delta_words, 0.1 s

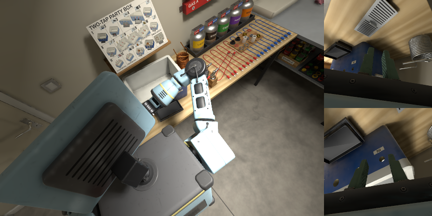R -235 858 445, -24 88 41, -96 -16 -22, 42. L -455 874 279, 13 83 54, -91 -12 39, 18. Base. Camera 1079, -14 87 46, 99 16 0

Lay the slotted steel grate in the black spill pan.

R left 45 down 32 near 30 tipaway 1 ccw 7 tipright 2 close 1 L left 53 up 23 near 34 tipnear 2 ccw 6 tipleft 4 B500500500
